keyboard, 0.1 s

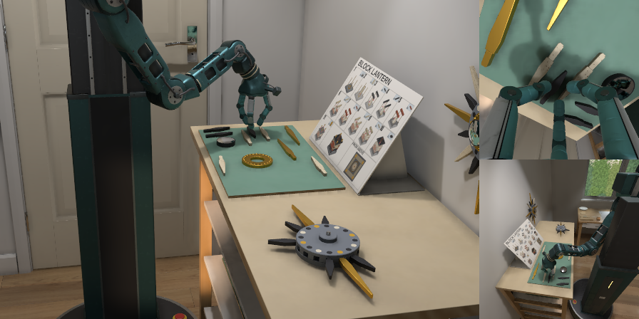R 57 686 1958, 0 100 0, -94 0 -34, 29, tips 0 -23 153, 19 11 152, -20 11 152. Base. Camera 742, 1 39 92, 100 -2 0

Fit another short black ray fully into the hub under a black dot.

> d1 f8
